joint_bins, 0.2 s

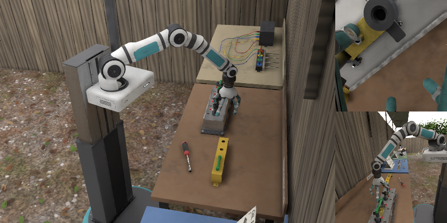R joints -50 67 68 0 45 39, 476 501 117, -1 -1 -100, 98 19 -1, 120, tips 0 -78 145, 113 -37 129, 37 51 147, -36 51 147, -112 -37 130. Torso joints 900. Base. Camera 1182 -1250 1346, -45 70 -55, 86 52 -5

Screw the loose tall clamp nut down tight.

129 131 122 128 131 127 174 128 131 128 128 128 128 128 128 128 128 128 128 128 128 128 128 128 128 128
